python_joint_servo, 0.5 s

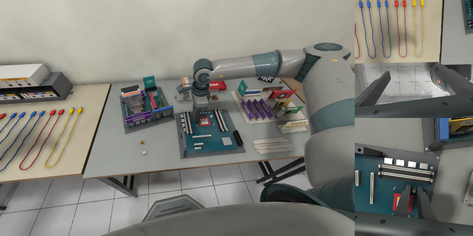R joints 89 42 -100 117 -96 81 -9, 526 -189 27, 0 0 -100, 99 -10 0, 18. L joints -2 117 14 113 -61 89 -151, 426 492 306, 0 0 -100, 3 -100 0, 128. Torso joints 621. Base. Head -12 52. Camera 128 -14 559, 60 -12 -79, -20 -98 0
right.servo_j([1.554, 0.738, -1.748, 2.045, -1.668, 1.406, -0.149])
right.gripper.move(0.018)
left.servo_j([-0.037, 2.040, 0.245, 1.979, -1.067, 1.557, -2.643])
left.gripper.move(0.128)
torso.move(0.621)
base.move(0.000, 0.000, 0.000)
head.move(-0.201, 0.902)

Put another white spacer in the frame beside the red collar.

right.servo_j([1.678, 0.641, -1.673, 2.118, -1.517, 1.490, 0.004])
right.gripper.move(0.025)
left.servo_j([-0.040, 2.037, 0.248, 1.979, -1.069, 1.558, -2.642])
